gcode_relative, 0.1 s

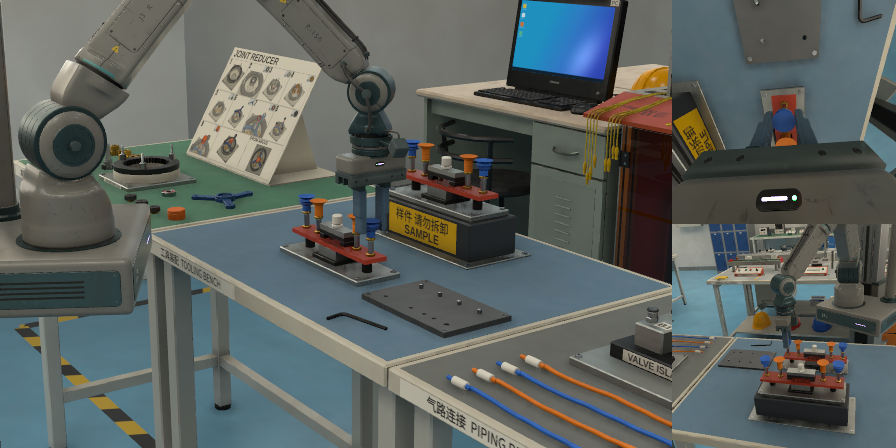R 549 31 96, 0 -1 -100, -87 -49 0, 30. Base. Camera 357 -1750 591, 7 96 -27, 100 -8 0

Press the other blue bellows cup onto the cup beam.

G91 G1 X-0.2 Y-0.4 Z-1.4 A0.0 B0.0 C0.0 S17.3
